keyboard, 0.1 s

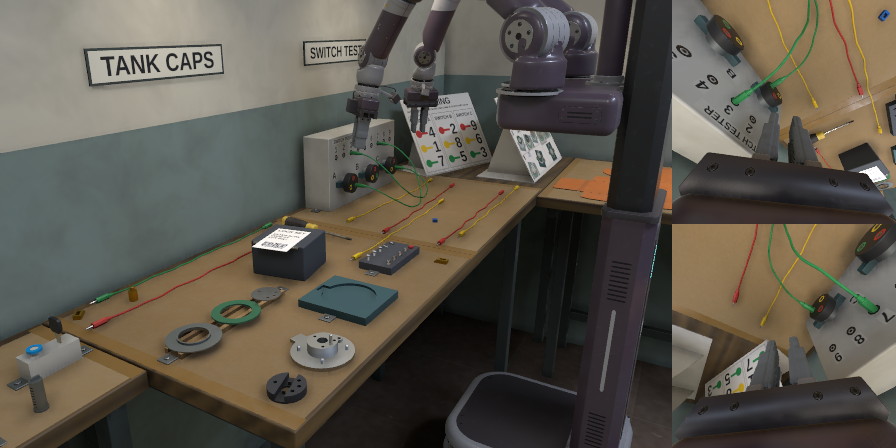R 251 281 1734, -3 98 18, -99 -1 -15, 18. L 56 280 1489, -17 98 -5, 25 0 -97, 18. Base. Camera 468, -1 32 95, 100 2 0

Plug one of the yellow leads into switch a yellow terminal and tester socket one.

R> d6 f1 w6 e4 L> a2 f1 s12 q4
